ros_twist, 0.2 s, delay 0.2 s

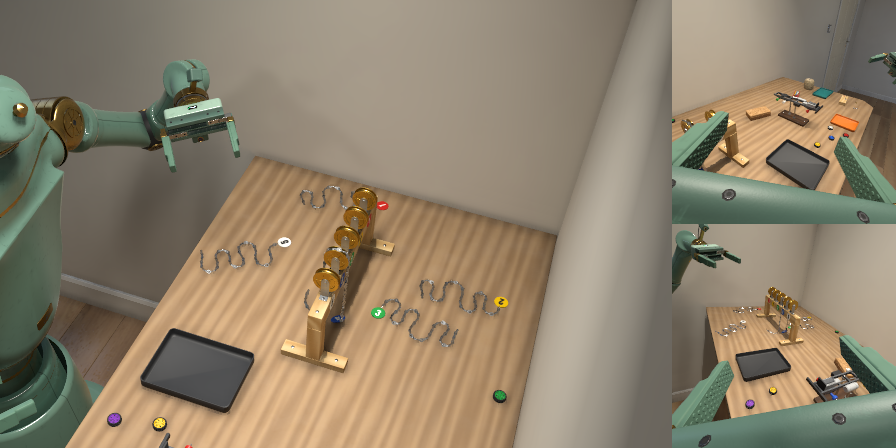R 338 -348 297, 55 82 -13, 80 -48 38, 110. L 432 211 322, 48 -86 -17, -87 -46 -15, 110. Base. Camera 905 -944 1351, -13 71 -69, 97 24 6

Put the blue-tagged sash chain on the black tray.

right_twist: {linear: {x: 0.000, y: 0.000, z: 0.000}, angular: {x: 0.00, y: 0.00, z: 0.00}}
right_gripper: {position: 0.110}
left_twist: {linear: {x: 0.035, y: -0.002, z: -0.031}, angular: {x: 0.06, y: 0.08, z: 0.16}}
left_gripper: {position: 0.095}
cmd_vel: {linear: {x: 0.000, y: 0.000}, angular: {z: 0.00}}
